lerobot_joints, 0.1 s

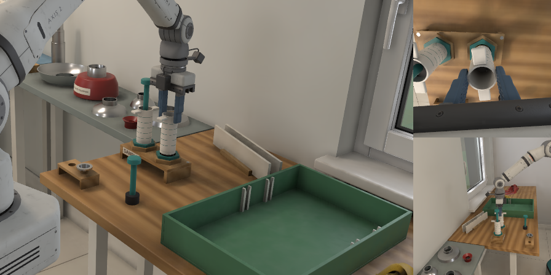R joints -4 53 73 0 54 -166, 722 43 163, 0 0 -100, -17 -99 1, 40. Torso joints 539. Camera -458 -668 639, 83 42 -36, 48 -87 9
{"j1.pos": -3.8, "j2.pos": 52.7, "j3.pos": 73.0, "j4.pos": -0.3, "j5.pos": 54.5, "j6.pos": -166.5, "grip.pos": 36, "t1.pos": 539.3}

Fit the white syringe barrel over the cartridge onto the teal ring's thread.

{"j1.pos": -3.8, "j2.pos": 53.6, "j3.pos": 73.0, "j4.pos": -0.3, "j5.pos": 53.6, "j6.pos": -166.5, "grip.pos": 27, "t1.pos": 539.4}
